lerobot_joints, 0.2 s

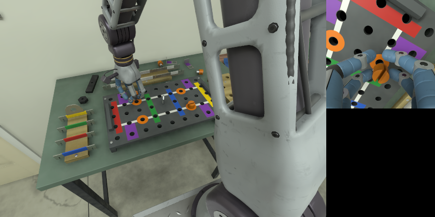R joints -15 22 115 0 43 -14, 760 125 52, 0 0 -100, 87 49 0, 8, tips 18 -14 144, 18 10 143, -18 20 146, -18 -20 146. Torso joints 373. Camera 300 163 461, 64 -23 -73, -34 -94 0
{"j1.pos": -15.1, "j2.pos": 21.7, "j3.pos": 115.1, "j4.pos": -0.1, "j5.pos": 43.0, "j6.pos": -14.2, "grip.pos": 7, "thumb_x.pos": 18.4, "thumb_y.pos": -14.0, "thumb_z.pos": 144.4, "index_x.pos": 18.4, "index_y.pos": 10.2, "index_z.pos": 143.4, "middle_x.pos": -18.4, "middle_y.pos": 19.7, "middle_z.pos": 146.2, "ring_x.pos": -18.4, "ring_y.pos": -19.7, "ring_z.pos": 146.2, "t1.pos": 372.7}

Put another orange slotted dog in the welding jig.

{"j1.pos": -15.0, "j2.pos": 21.9, "j3.pos": 115.5, "j4.pos": 0.0, "j5.pos": 42.4, "j6.pos": -14.3, "grip.pos": 6, "thumb_x.pos": 18.4, "thumb_y.pos": -14.3, "thumb_z.pos": 144.5, "index_x.pos": 18.4, "index_y.pos": 9.9, "index_z.pos": 143.8, "middle_x.pos": -18.4, "middle_y.pos": 11.0, "middle_z.pos": 143.8, "ring_x.pos": -18.4, "ring_y.pos": -11.0, "ring_z.pos": 143.8, "t1.pos": 372.8}
